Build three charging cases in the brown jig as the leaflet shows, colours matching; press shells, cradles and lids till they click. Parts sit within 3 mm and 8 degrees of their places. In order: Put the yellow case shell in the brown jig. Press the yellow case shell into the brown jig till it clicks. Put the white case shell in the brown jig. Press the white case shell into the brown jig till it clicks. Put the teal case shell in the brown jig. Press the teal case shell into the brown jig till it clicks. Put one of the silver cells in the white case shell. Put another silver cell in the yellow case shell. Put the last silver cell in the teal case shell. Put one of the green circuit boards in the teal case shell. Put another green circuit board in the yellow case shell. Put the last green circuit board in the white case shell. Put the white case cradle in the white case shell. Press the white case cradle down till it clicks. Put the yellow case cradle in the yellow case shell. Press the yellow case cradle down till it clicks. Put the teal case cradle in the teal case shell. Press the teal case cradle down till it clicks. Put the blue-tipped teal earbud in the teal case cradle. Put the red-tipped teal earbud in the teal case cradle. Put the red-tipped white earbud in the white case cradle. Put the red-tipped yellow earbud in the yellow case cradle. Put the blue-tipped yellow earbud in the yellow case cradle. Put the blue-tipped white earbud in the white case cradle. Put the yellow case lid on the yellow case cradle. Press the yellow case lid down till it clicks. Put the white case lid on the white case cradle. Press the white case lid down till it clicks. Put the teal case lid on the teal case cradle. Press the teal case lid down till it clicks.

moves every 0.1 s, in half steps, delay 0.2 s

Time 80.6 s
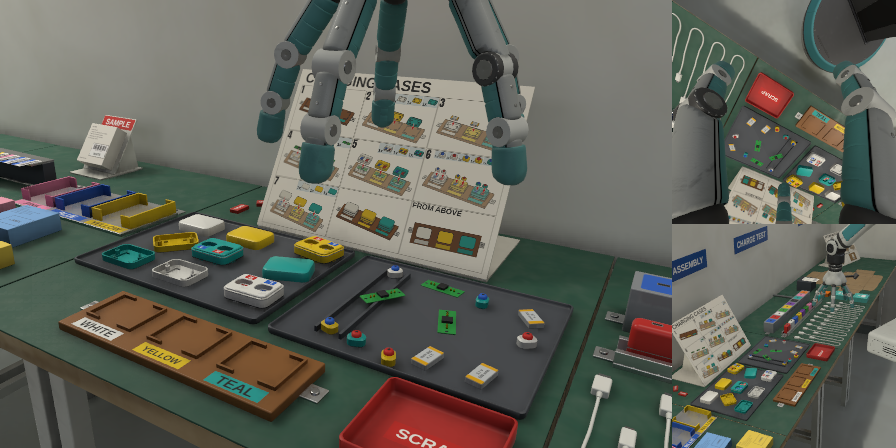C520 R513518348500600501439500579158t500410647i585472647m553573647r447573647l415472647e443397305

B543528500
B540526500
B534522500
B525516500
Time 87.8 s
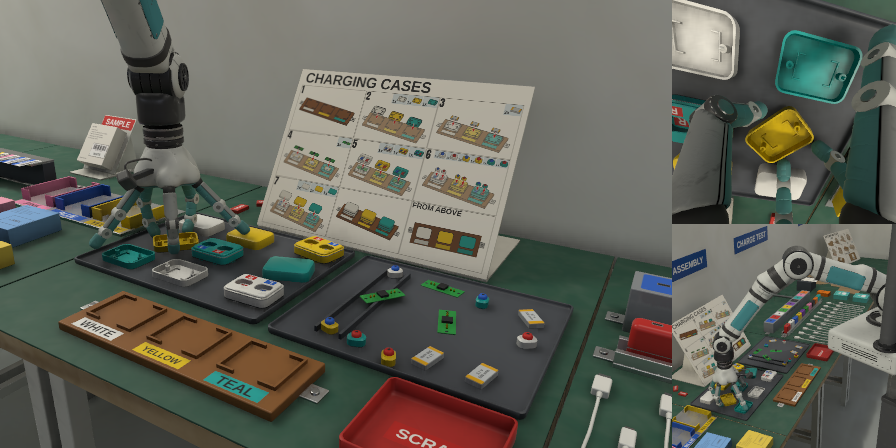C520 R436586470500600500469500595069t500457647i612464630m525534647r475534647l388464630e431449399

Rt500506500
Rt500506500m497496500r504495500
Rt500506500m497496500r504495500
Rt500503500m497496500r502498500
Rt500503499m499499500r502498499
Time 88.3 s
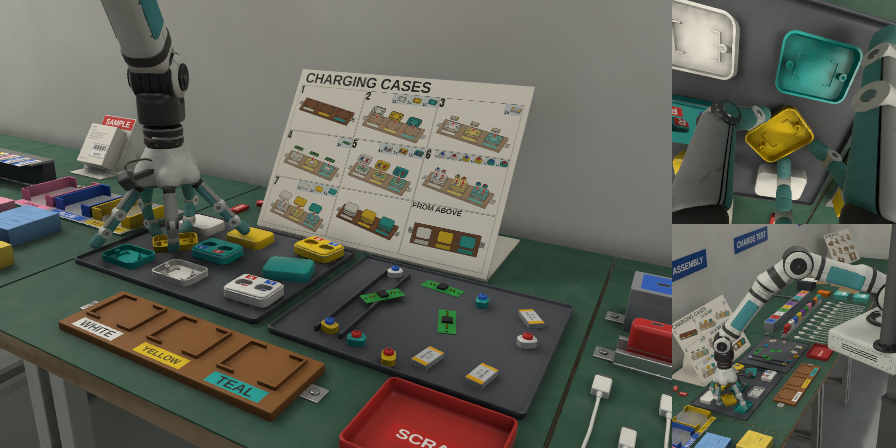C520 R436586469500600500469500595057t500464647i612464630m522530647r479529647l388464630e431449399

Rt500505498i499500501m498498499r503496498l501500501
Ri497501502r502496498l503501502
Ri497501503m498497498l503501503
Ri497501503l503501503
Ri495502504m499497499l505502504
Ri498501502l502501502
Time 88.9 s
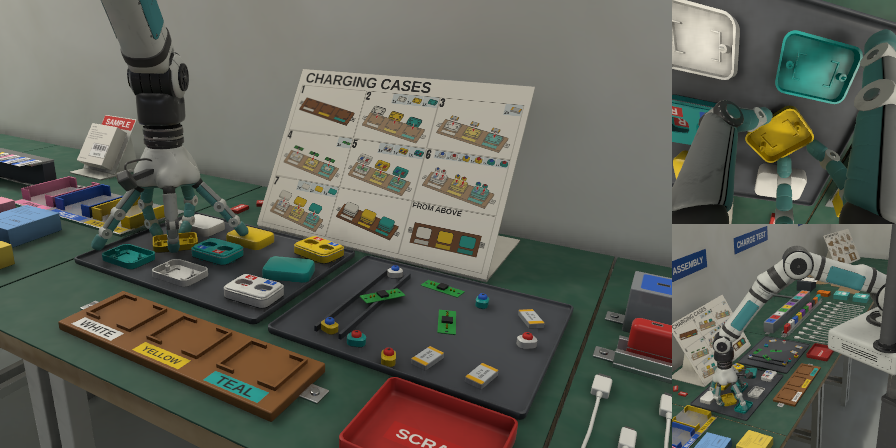C520 R436586469500600500469500595055t500465647i609465633m521530646r480529647l391465633e431449399

R500496497i498500501l502500501
R500488497i498500501l502500501
R498480499
R498472499i497501502l503501502
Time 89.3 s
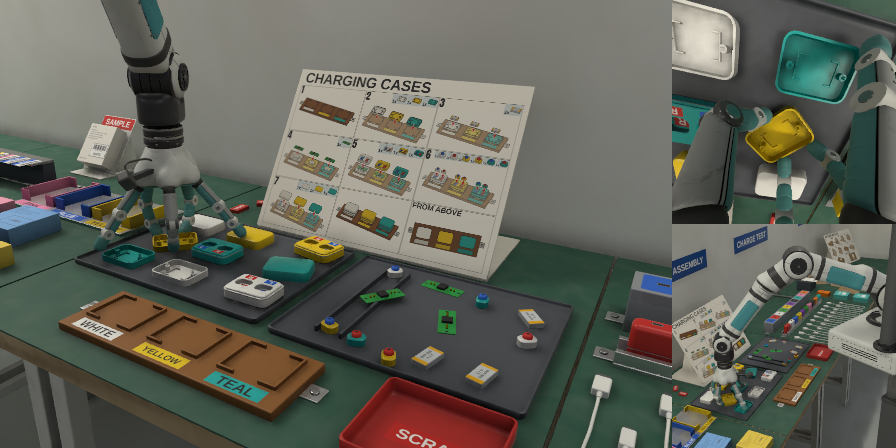C520 R436586469500600500469500595056t500465647i605466636m522530646r480529647l395466636e431449399

R501468496
R504472483500504500500
R509478468500510500500
R517484443500518500500
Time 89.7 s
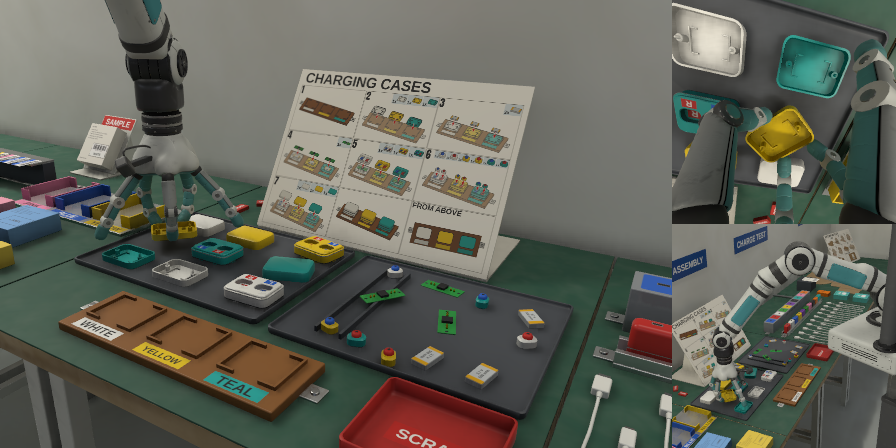C520 R436580468500600500471500596056t500465647i602466638m522530646r480529647l398466638e431444397

R525486419500526500500
R533490401500532500500
R535494393499534502500
R535498390497534500500
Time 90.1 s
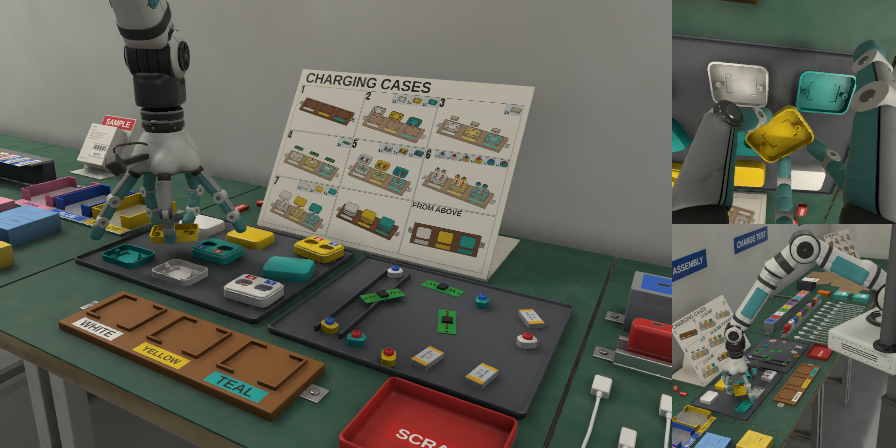C520 R442578453500600500488500599056t500465647i602467638m522530646r480529647l398467638e435433391

R535498393498534499500
R535498393498534499500
R535498390499534502500
R535498390499536502500
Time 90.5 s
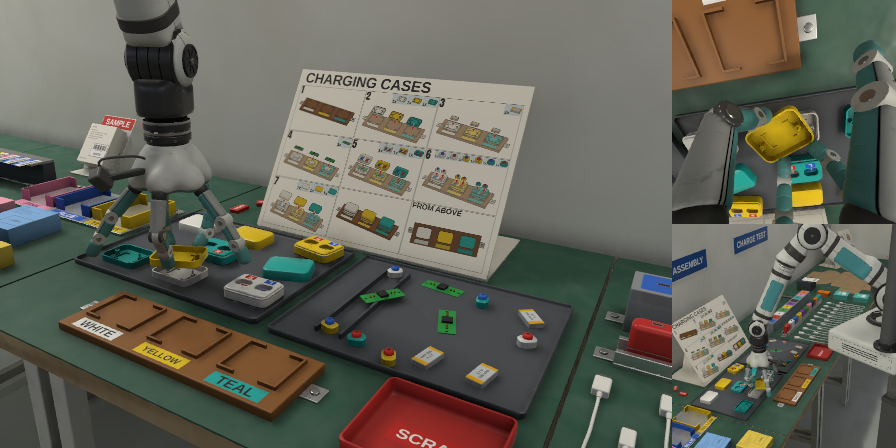C520 R449578429500600499514501599056t500465647i602467638m522530646r480529647l398467638e440424384

R535500393498534499500
R531504400498532499500
R528508410498528499500
R521514433497522500500
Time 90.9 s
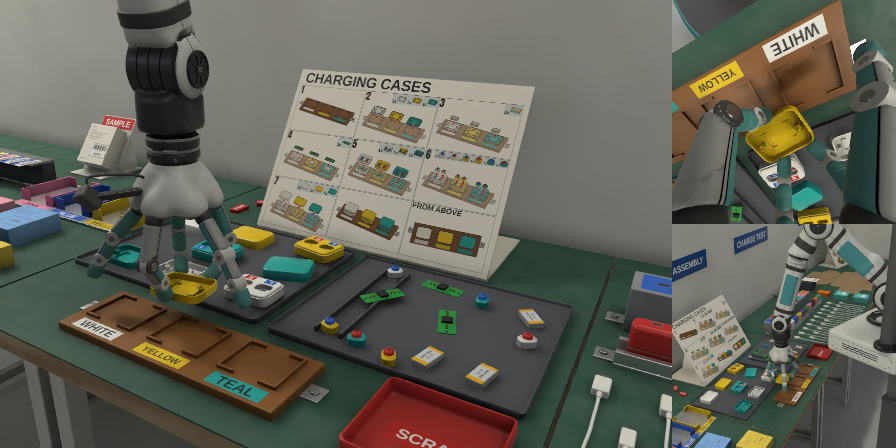C520 R457578407499600499539501592056t500465647i602467638m522530646r480529647l398467638e447419377

R514516459500514500500
R506510481500506500500m499497499r501496499
hold
R498500496
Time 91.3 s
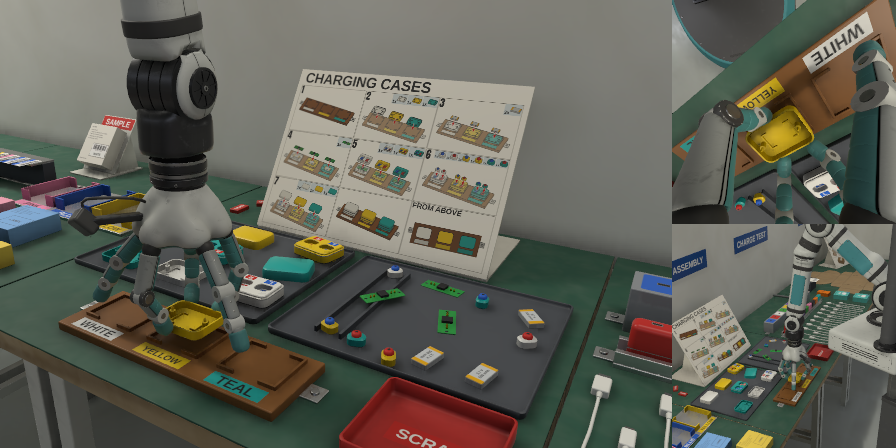C520 R460581397499600499550502587056t500465647i602467638m522530646r479529647l398467638e452419376

hold
hold
R500502497
R500506497
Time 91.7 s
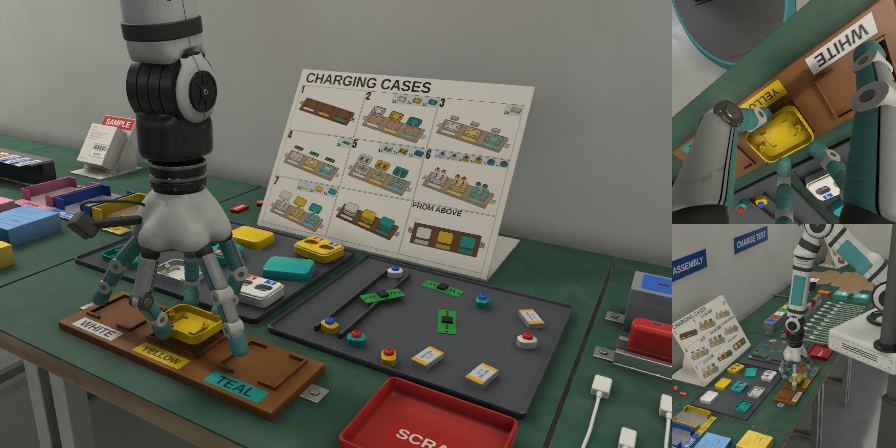C520 R460581397499600499550502587055t500465647i602467638m522530646r479529647l398467638e452420376

R500508497
R501506498
R501504498
R500502497t500504499m500498500r501497500
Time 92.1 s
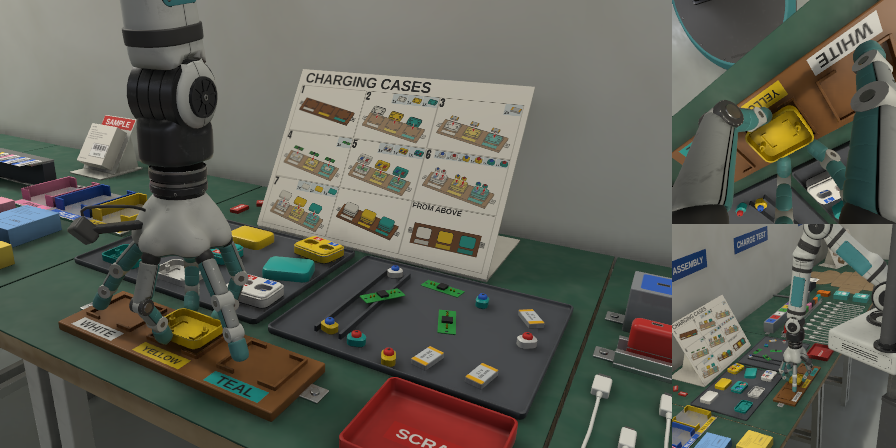C520 R460583397499600499549502587055t500465647i602467638m522530646r479529647l398467638e452421377

Rt500501500m500499500r500499500
Rt500499500m500501500r500500499
R498500499r500501500
Rt500499500m501501500r499501500
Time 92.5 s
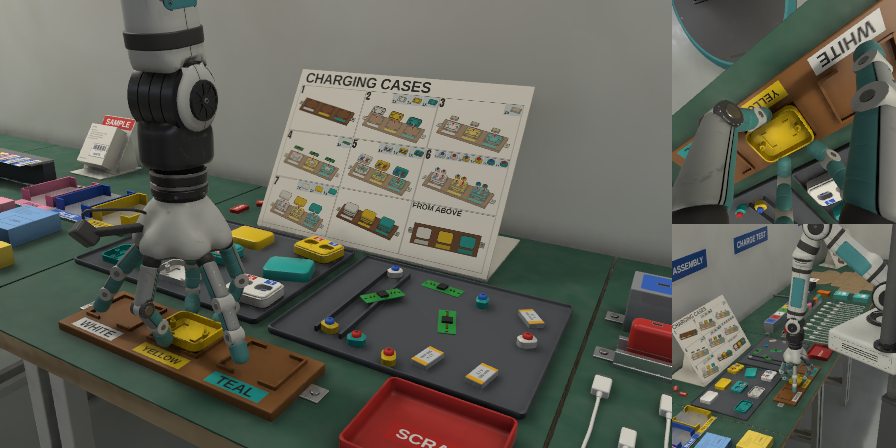C520 R460584397499600499549502587057t500464648i602467638m522530647r479529647l398467638e452421378

Rm501501500r499501500
Rt500497500m502502500r498503500
Rr498504500
Rm501500500r498504501
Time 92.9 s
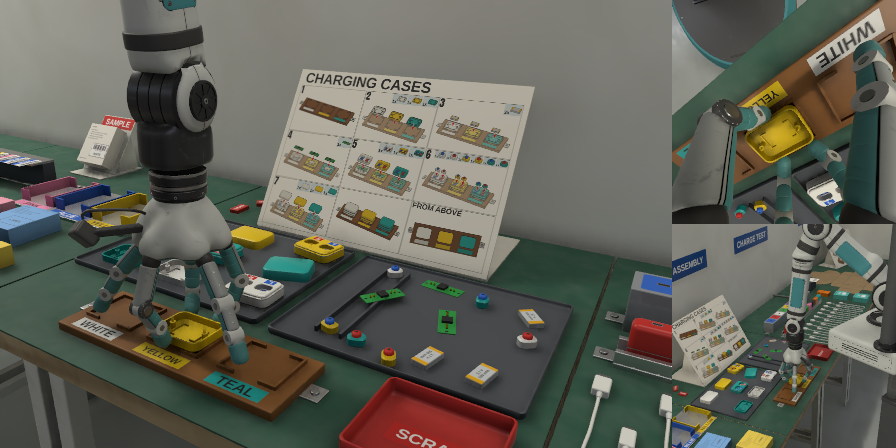C520 R460584397499600499549502587060t500462648i602467638m523531647r478530647l398467638e452422378

Rt500499499i505499497r499501500l495499497
Rt500500499i508498494l492498494
Ri508498494l492498494
Rl495498496
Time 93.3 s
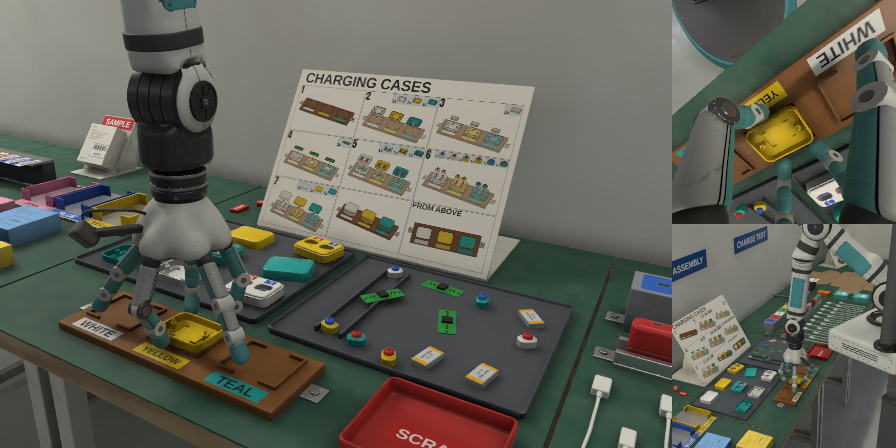C520 R460584397499600499549502587064t500460647i607465634m524532647r476532647l393465634e452422378

Ri504499496
Rl498499498
R500496497i502499498l498499498
R500484497
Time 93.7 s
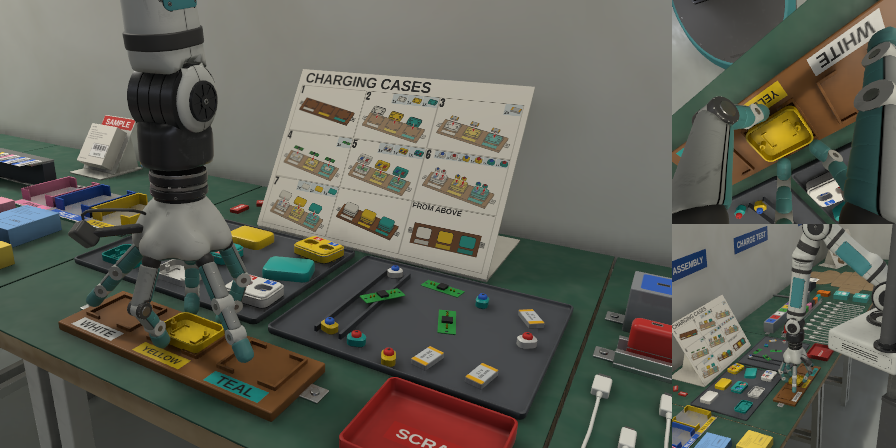C520 R460584397499600499549502587064t500460647i612464630m524532647r476532647l389464631e452422378

R501474496t500502500m499499500r501498500
R501478493501500498500t500505500m496496500r503495500l499500499
R504488490503500497500t500508500m495493500r505493500
Rt500510500m493492500r507492500
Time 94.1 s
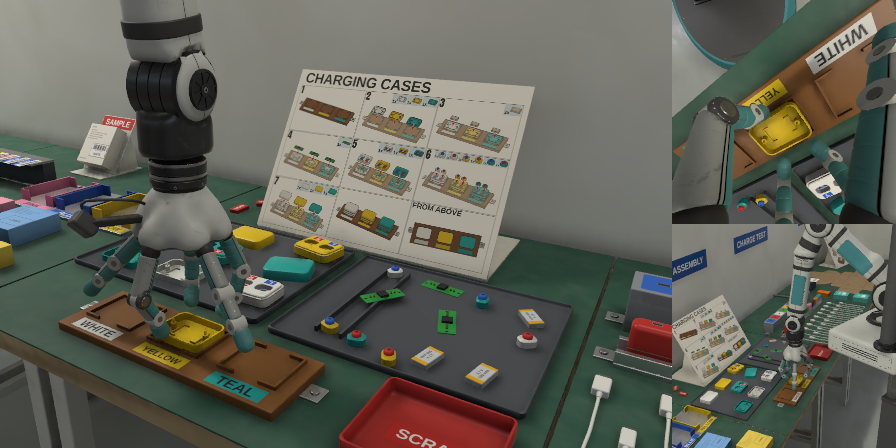C520 R460580396499600499549501587060t500462647i613463629m523531647r477531647l388463630e451418375

Rt500511500m493491500r507491500
Rt500511500m493491500r507490500
Rt500511500m493490500r507490500
Rt500506500m497495500r502497500
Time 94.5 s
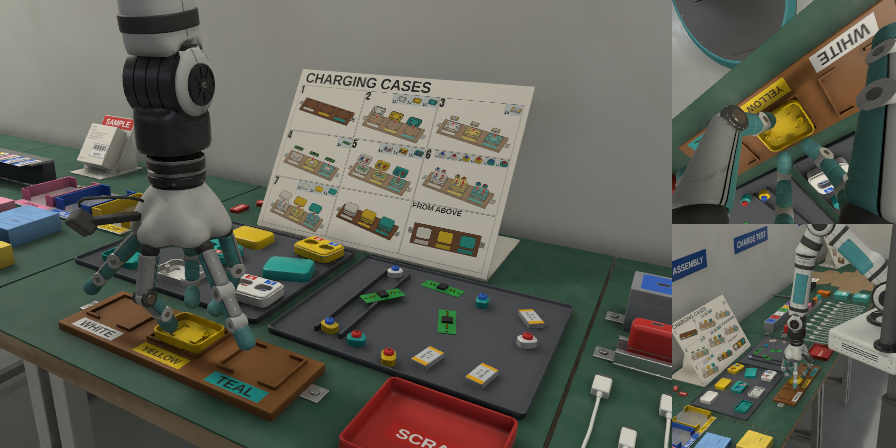C520 R461580396500600500549500587034t500475647i613463629m515521647r485521647l389464631e451418374

Rt500512494i498500501m493490494r507490494l500500499
Rt500501500i499500500m499498499r502498499l498499498
Rt500501500i501500499m499499500r501498500
Rt500511493i498501502m493491494r506491494l499500499
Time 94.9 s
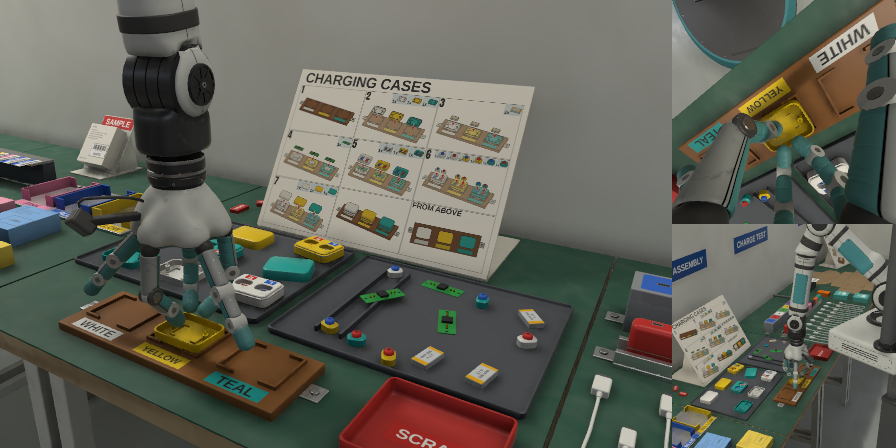C520 R461580396500600500549500587013t500486644i611464630m509512644r491512644l391464632e451418375

Rt500527480i496501503m485479483r515479483l503501502
Rt500498503i501500500m501501502r499501502l498500498
Rt500491506i497501503m502506504r498506504l499500499
Rt500488507i503499497m503507505r497507505l494498495
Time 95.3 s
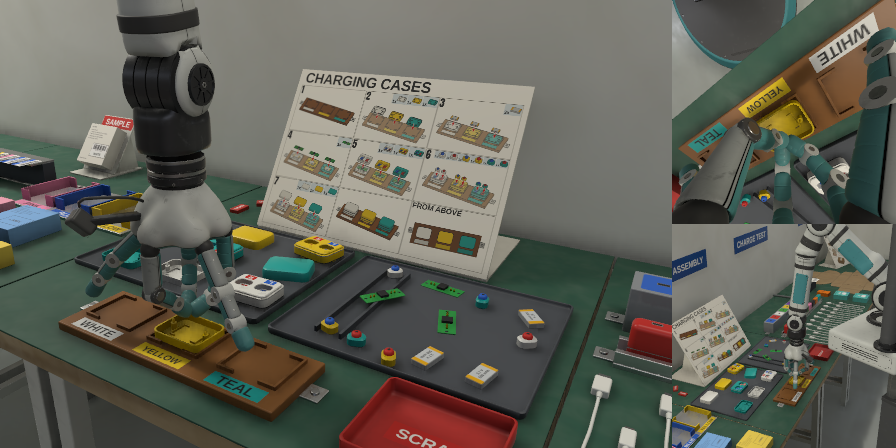C520 R461580396500600500549500587000t500495640i610464632m506506642r493506642l393465634e451418375

R500500497t500495503i502499498m501503502r499503502
R500508497l496499496
R500518497l496499496
R500518497
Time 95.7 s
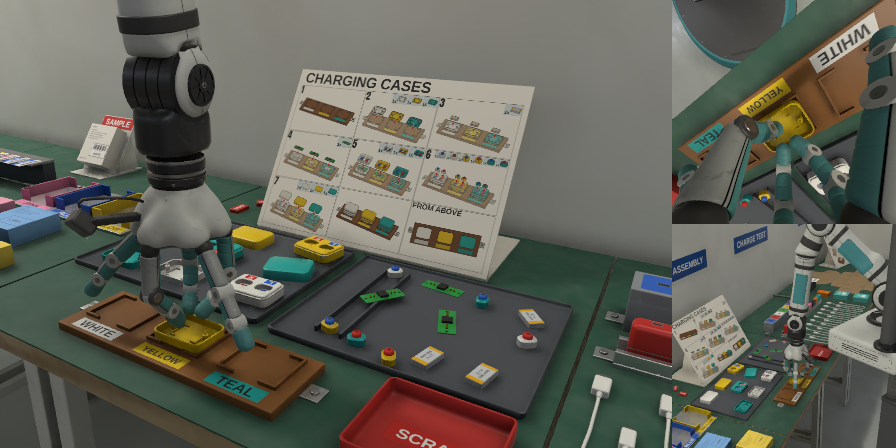C520 R461581396500600500549500587014t500485646i612463629m509512646r491512646l390464632e451419375

R500514497
R500514497
R500518497
R500522497r499502501
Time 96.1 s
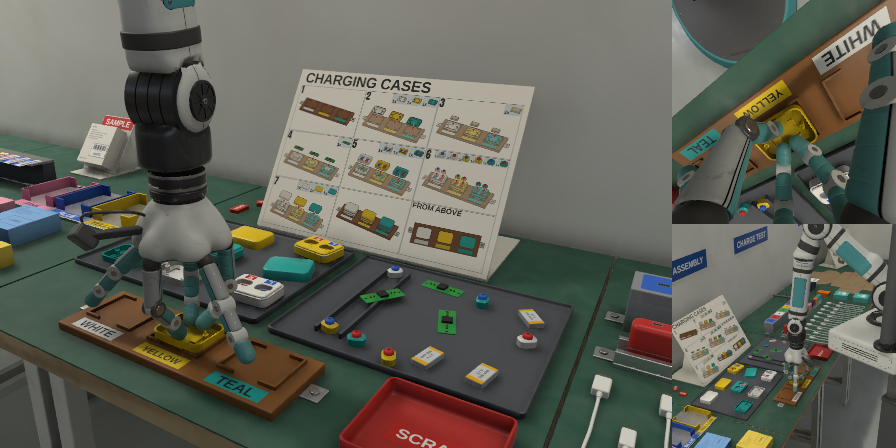C520 R461584396500600500549500587012t500485647i613463629m508511646r492511646l389464631e453422378

R500528500m502502502
R500526500t500498502r498503502
R502522501
R503506500t500497502m502503502
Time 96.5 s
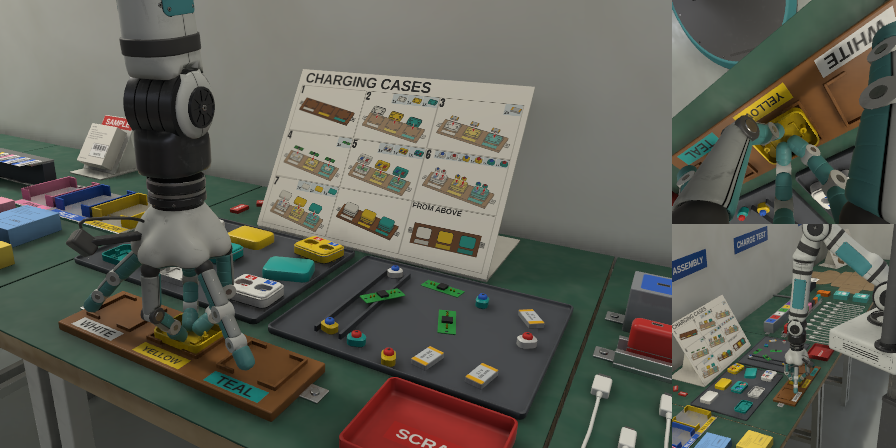C520 R460585395500600500549500587009t500487645i613463629m507510645r492510645l389464631e453423379

R503488500m503503502
R501484498t500496501m503504501r498504501
hold
Rm501501500
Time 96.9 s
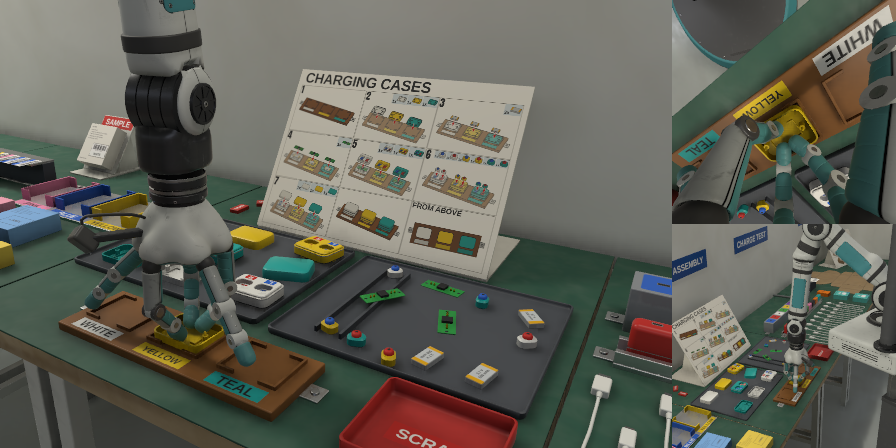C520 R461583396500600500549500587015t500484647i613463629m509513646r491512646l389464631e452421377

hold
R500496500
R500486500
R500474500t500498500m501502500r498502500
R495472509t500494500m503505500r496505500
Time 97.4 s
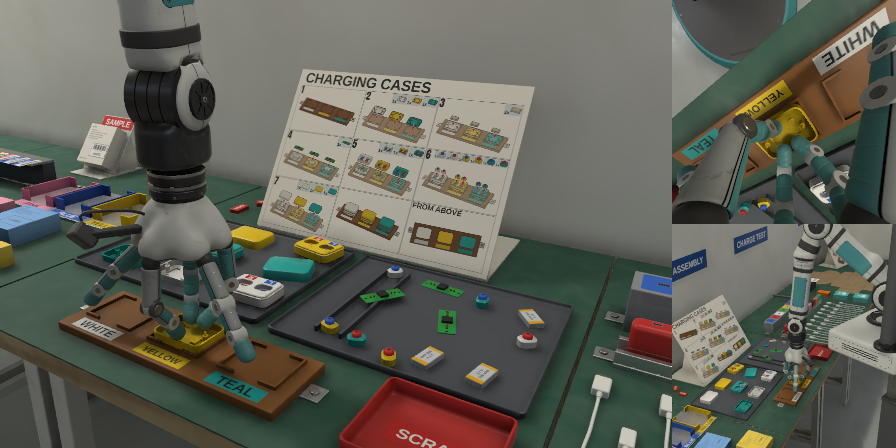C520 R461583396500600500549500587018t500483646i613463629m510514646r490514646l389464631e452420376

R490480523t500491500m505507500r494507500
R485486548t500490500m507509500r494509500
R478488571t500489500m507510500r493509500
R473492586500502500500t500489501m507510501r493510501
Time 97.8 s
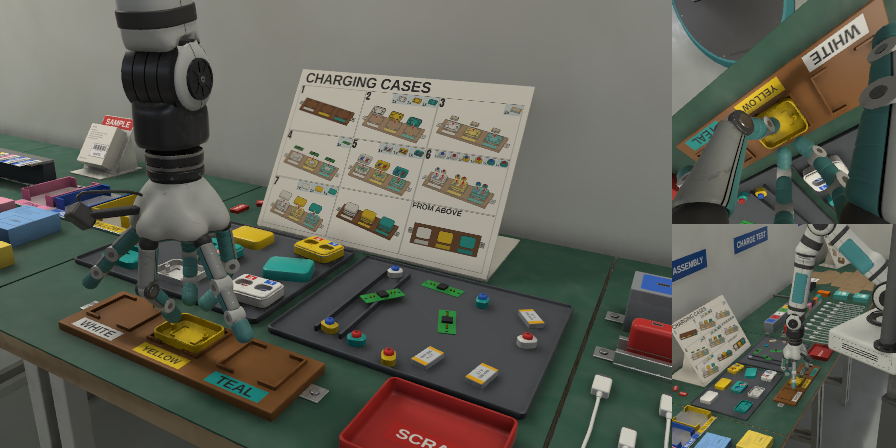C520 R459578400500600500549500587031t500476646i613463629m513519646r486519646l389464631e448417375

R470496593t500489501m507510501r493510501
R470498596t500492500
R471500594
R474504588502502501500m502502500
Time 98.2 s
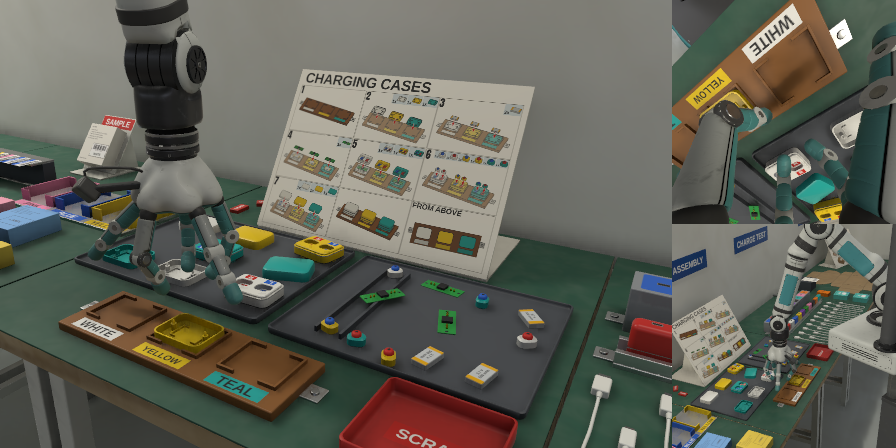C520 R453577419500600499550500586059t500462647i613463629m522530647r478530647l389464631e442421381

R474508578
R480512557
R488514535
R497508513
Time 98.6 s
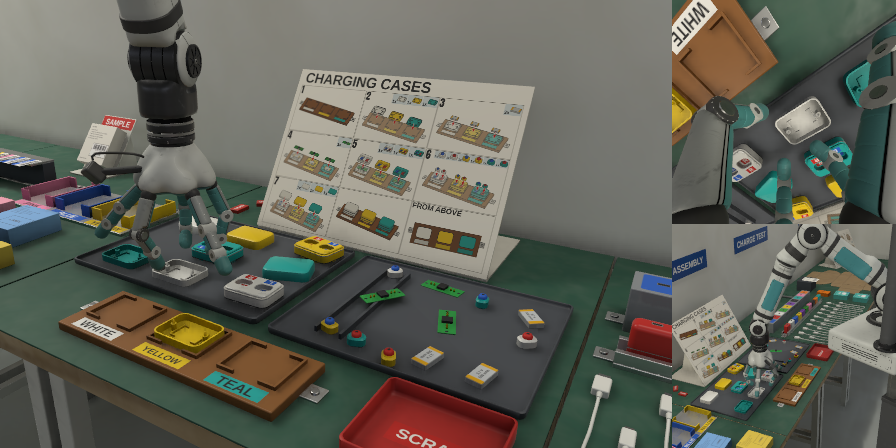C520 R448578438500600499551501586065t500459647i613463629m524533647r476533647l389464631e438429388

R499502502
hold
hold
hold
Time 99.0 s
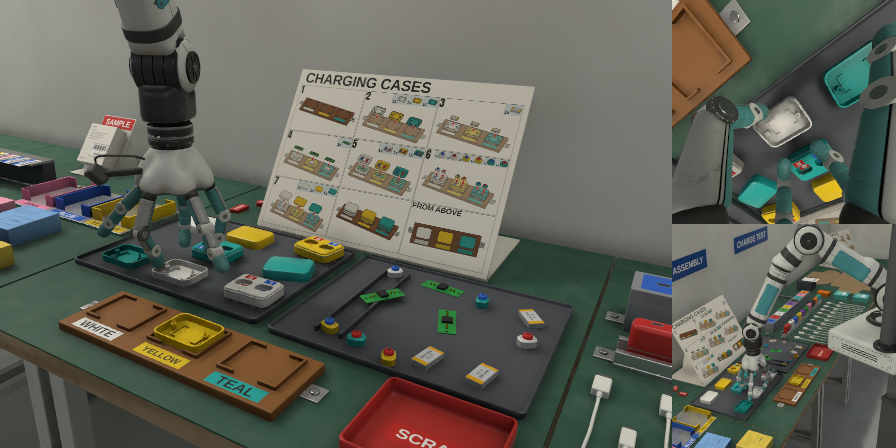C520 R447580441500600500551500586066t500459647i613463629m524533647r476533647l389464631e438430389

R501506498
R501516498
R501524498
R501524498
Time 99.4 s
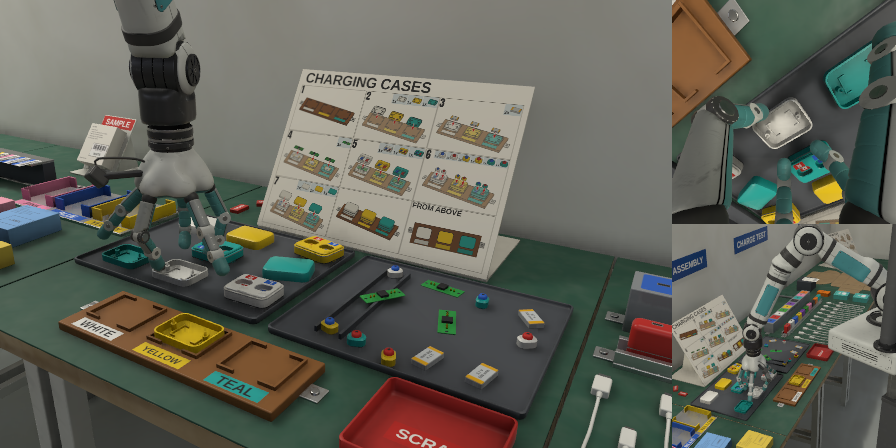C520 R447582441500600500551500586066t500459647i613463629m524533647r476533647l389464631e438432390

R500516497
R498508499
hold
R500500497
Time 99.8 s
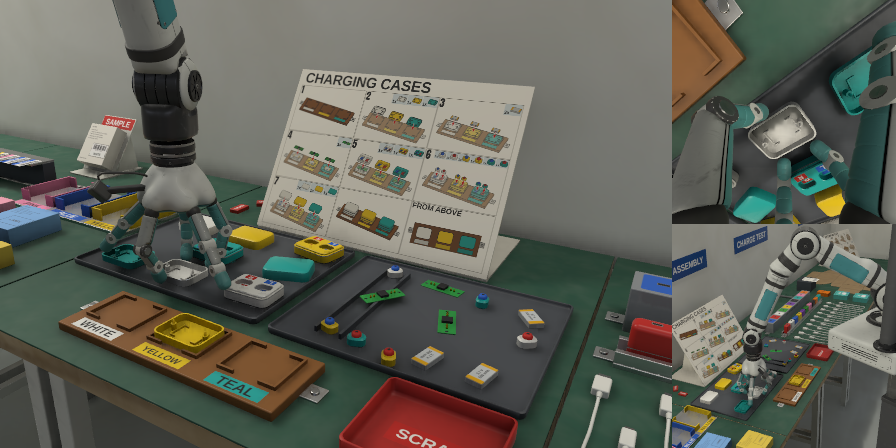C520 R447586441500600500551500586066t500459647i613463629m524533647r476533647l389464631e439435392

Rt500502500m498498500r501498500l498499498
Rt500505500m496495500r503495500
Rt500505500
Rt500505500m496495500r503495500
Rt500501500m496495500r504495500
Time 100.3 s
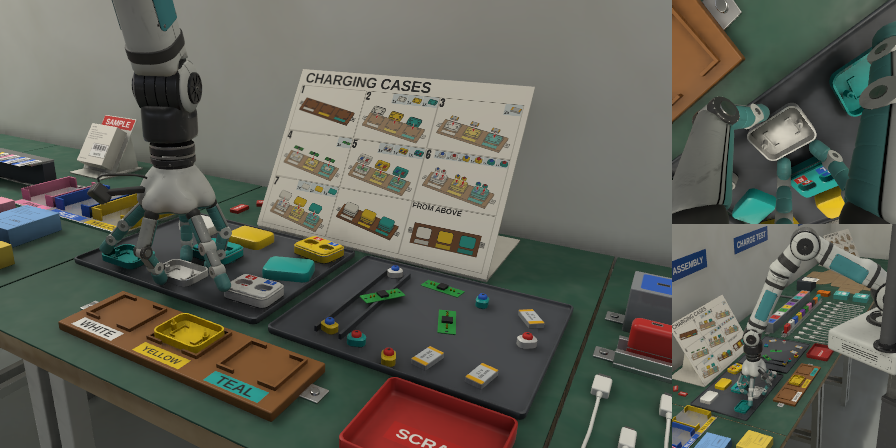C520 R447587441500600500551500586059t500462647i613463629m522530647r478530647l389464631e439435392

Rt500503499i499501501m498497499r502498499l499500499
Rt500504498i495502505m499497498r502498498l501500501
Rt500505498i494502505r501498498l503501502
Ri494502505r500498499l503501503
hold
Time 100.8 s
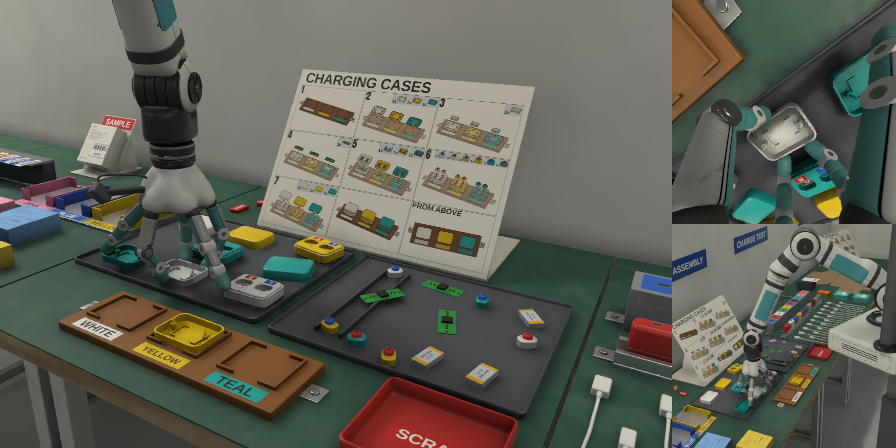C520 R447587441500600500551500586055t500463647i611464631m520528647r480528647l390464632e439435392

Ri495501504l504501503
R500496497l503501502
R500488497
R500480497r500497499l503501502
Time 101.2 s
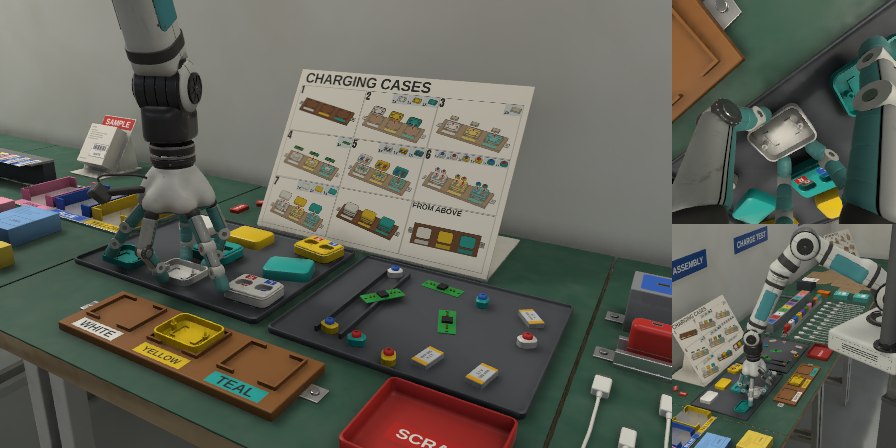C520 R447587441500600500551500586055t500464646i604466637m520528647r480528646l395466636e439435392

R500472497
R500468497
R498470487
R494474473
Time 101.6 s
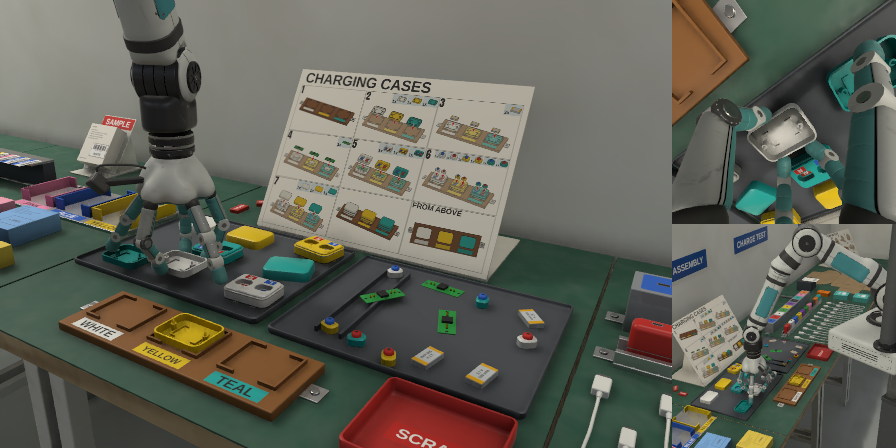C520 R447581441500600500551500586055t500464646i602466638m520528647r479528646l397467637e438431389

R487480451
R480484432
R477490419m500497499r500497500l501500501
R478496412497500500500
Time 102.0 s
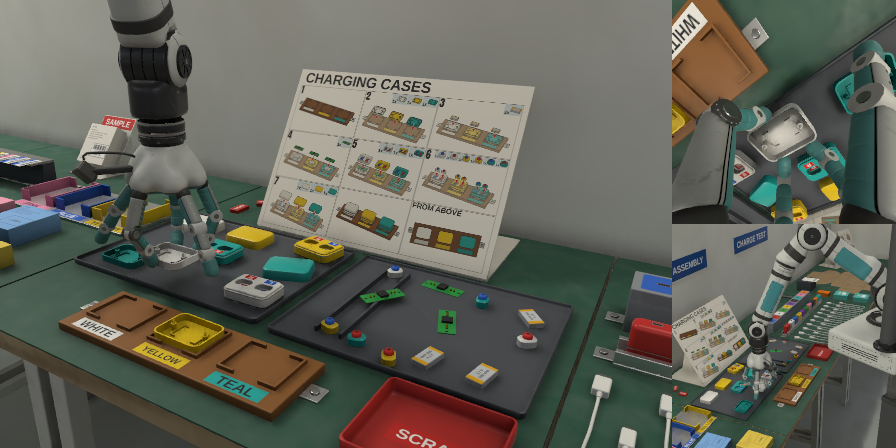C520 R444577432500600500551500586055t500464646i602466638m520528647r479528646l397467637e437424385

R478502415
R481506425499500502500
R485508444
R492510464
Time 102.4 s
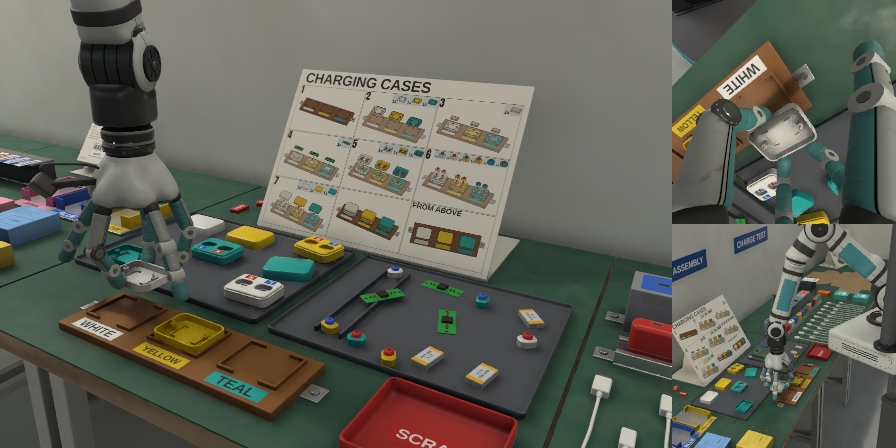C520 R440578414500600499551501586055t500464646i602466638m520528646r479528647l398467638e435419380

R497506482
R498500493
Rm501497500
hold
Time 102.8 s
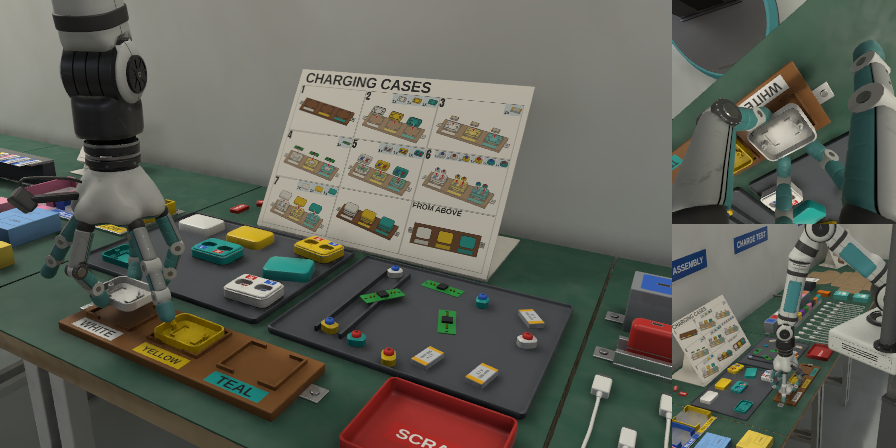C520 R438579410499600499551501586055t500464646i602466638m520528646r479528647l398467638e435419380

R500500497
R500506500498500499500
R500512500498500496500
R498516499
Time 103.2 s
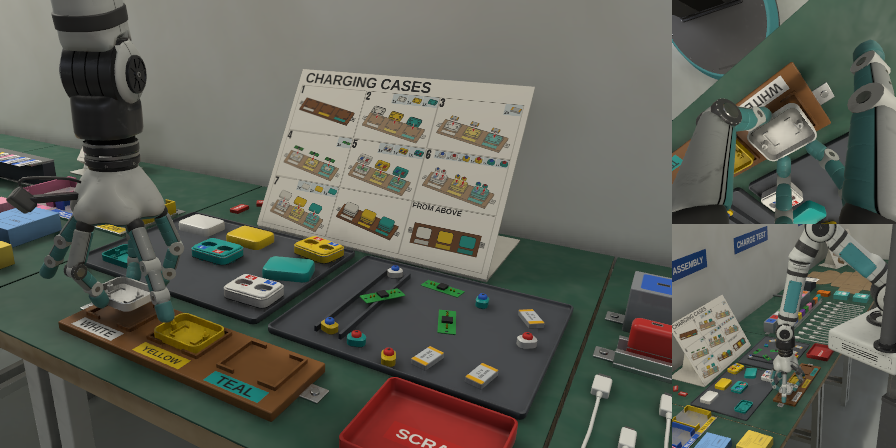C520 R438580410500600498551502586055t500464646i602466638m521528647r479528647l398467638e435420381

R498516499
R500512497
R500508497t500503499r500498499
Rt500501500m500499500r500499500
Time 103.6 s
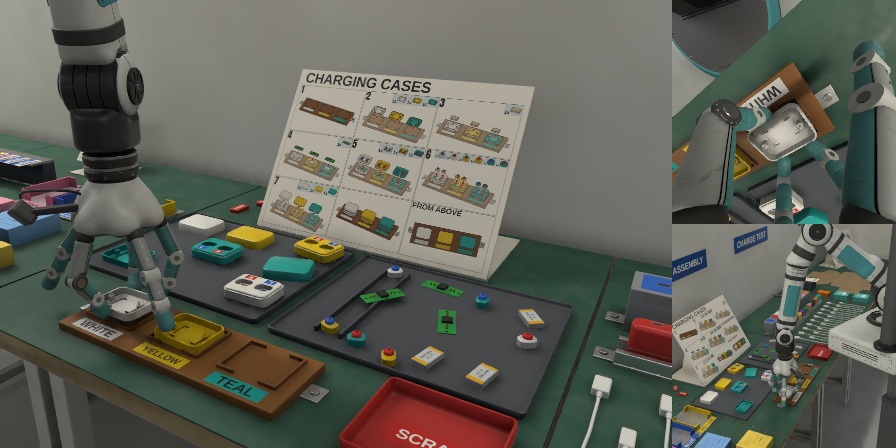C520 R438583410501600498551501586055t500464646i602466638m521528647r479528647l398467638e434423384

Rt500499500m500501500r500501500
R501500496m501501500r499501500
Rm501502500r499501500
Rt500499500m501502501r499501500
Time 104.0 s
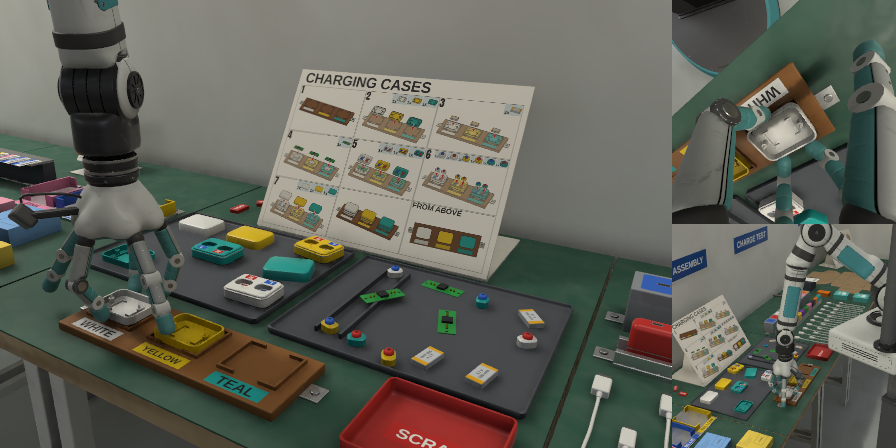C520 R438584410501600498551501586057t500462647i602466638m521528646r479529647l398467638e434423384

Rt500498500m502503501r498502500
Rm502504501
Rm503504501
Rt500501500m503505501
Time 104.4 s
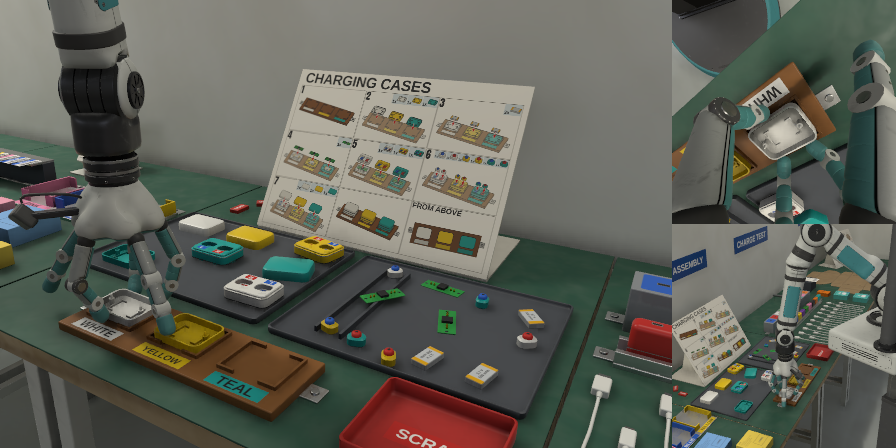C520 R438584410501600498551501586060t500460647i602466638m521529646r478531647l398467638e434423384

hold
Rm503505501
Ri505499496m501501500r499501500l495499496
Ri507498494m499499500r500501500l492498494
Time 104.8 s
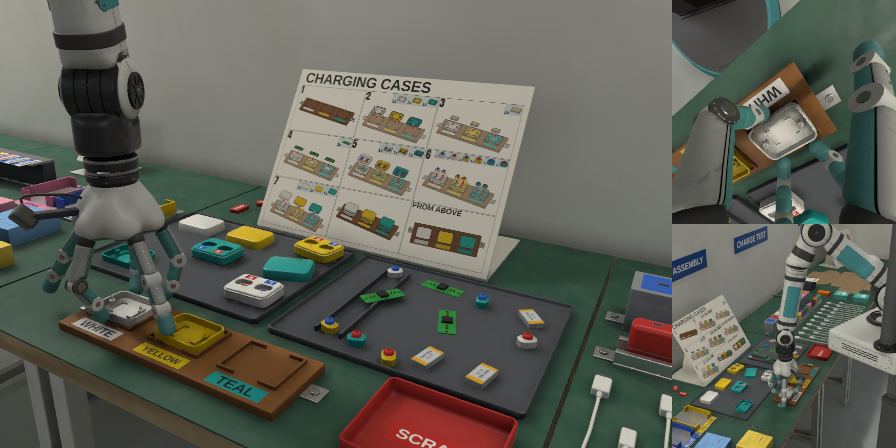C520 R438584410501600498551501586063t500461647i602466638m524533647r477531647l398467638e434423384

Ri508498493l491497493
R500496497t500499500i506498495
R500484497i504499496l497499497
R500472497t500502500i503499498m499498500r501498500l498499498
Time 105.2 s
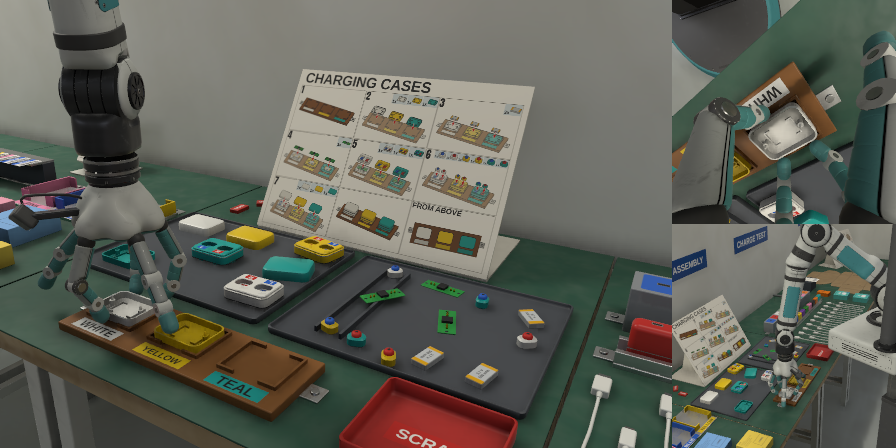C520 R438584410501600498551501586063t500461647i610464631m523532647r477532647l389464631e434423384

R498476496503500503500t500506500m497495500r503495500
R498488493504500501500t500509500m495493500r505493500
Rt500511500m493491500r506491500
Rt500511500m493491500r507491500
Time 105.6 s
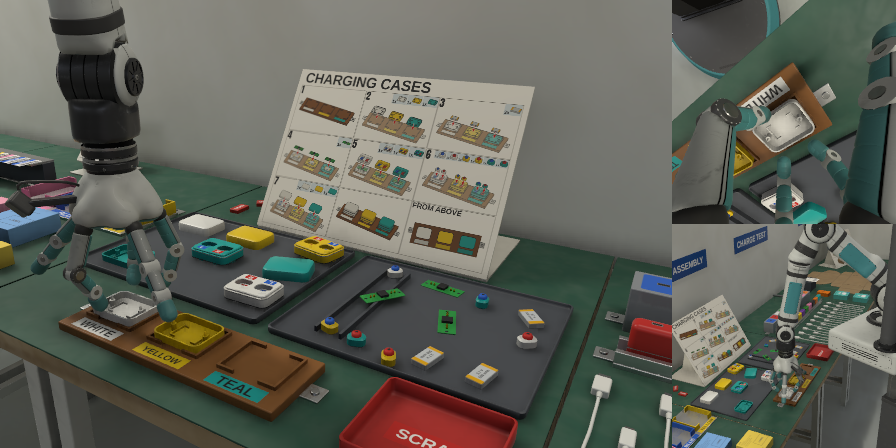C520 R438580409500600499551500586053t500466647i613463629m521528647r480528647l388463630e434420381

Rt500511500m493490500r507490500
R500498497t500511500m493490500r507490500
Rt500506499m496494499r504495499
Rt500505500m496495499r504495499
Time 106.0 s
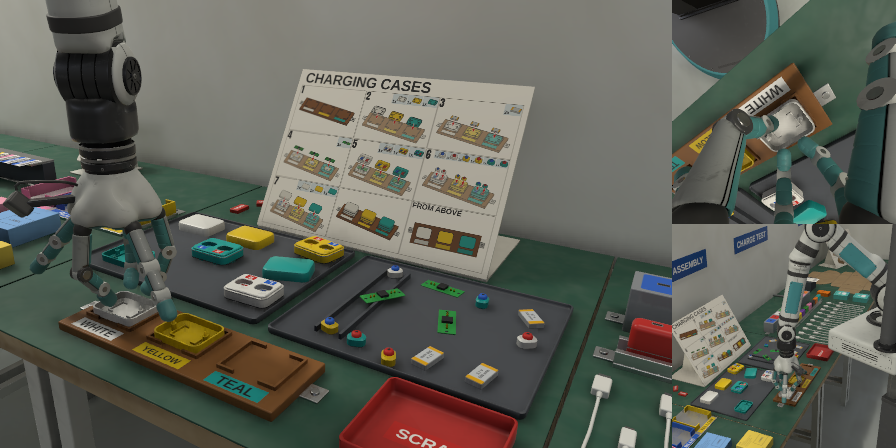C520 R438580409501600500551500586026t500480647i613463629m513518648r487517647l388463630e434419381

R500498497502500501500t500507496i498501502m495493496r505494496l501500501
Rt500501500i499500500m499498500r501499500l500500499
Rt500503499m498497499r502498499
Rt500509496i496501503m495493496r505493496l502501502
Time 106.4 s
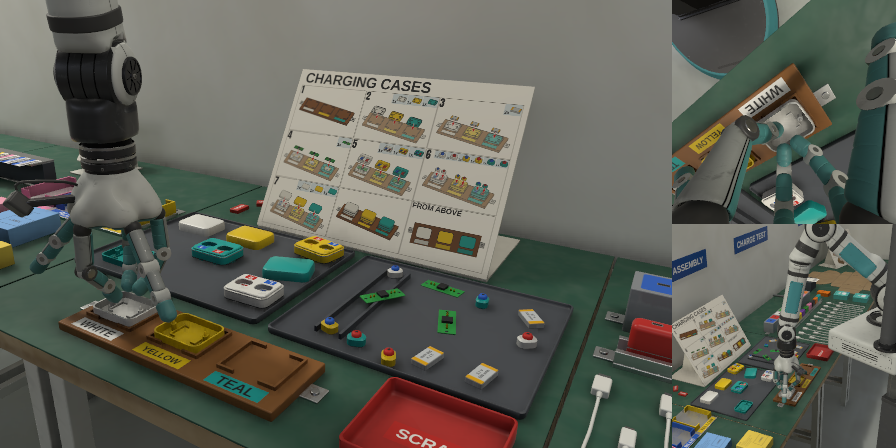C520 R438580409500600500551500586011t500487645i612464630m508511645r492511645l388463630e434419381

Rt500501500i501500499m499499500r500499500l497500498
Rt500496503m502503502r498502502l496499496
Rt500493503
R498500499l497499497
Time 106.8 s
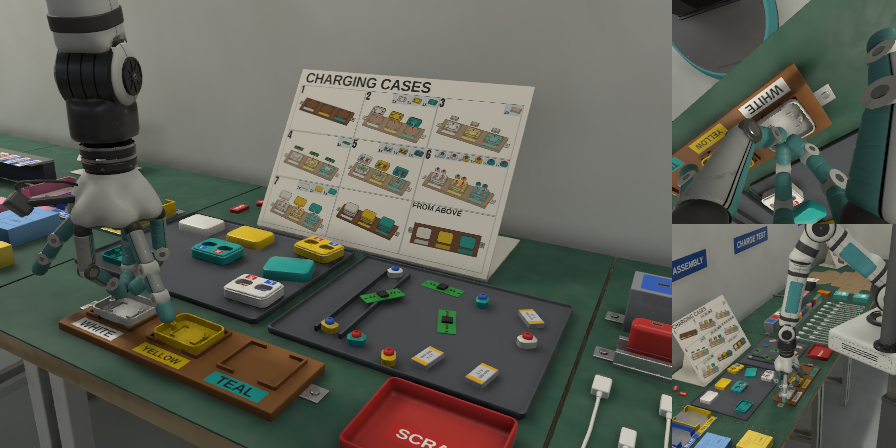C520 R438580409500600500551500586008t500489645i611464630m508509645r492510645l390464632e434419381

R498508499t500499500
R500518497l498499498
R500518497l497499497
R500514497
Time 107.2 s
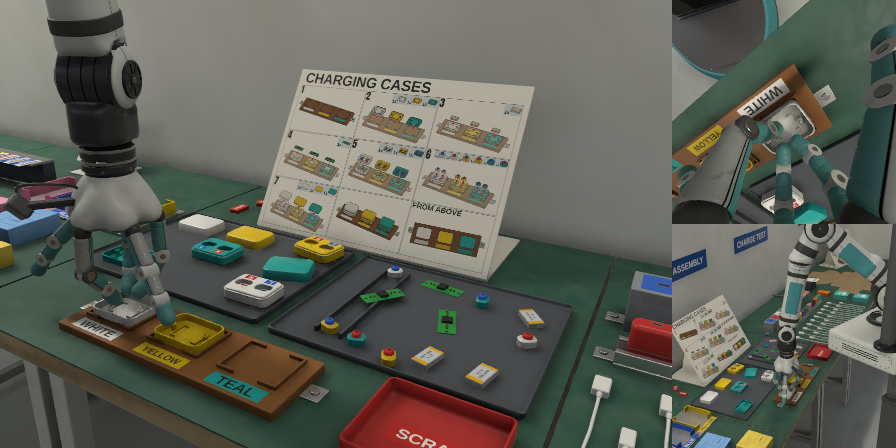C520 R438582409500600500551500586014t500485646i612464629m509512647r491512647l389464631e434421382

R500516497
R500518497
R500522497
R501528498t500499501r499503502
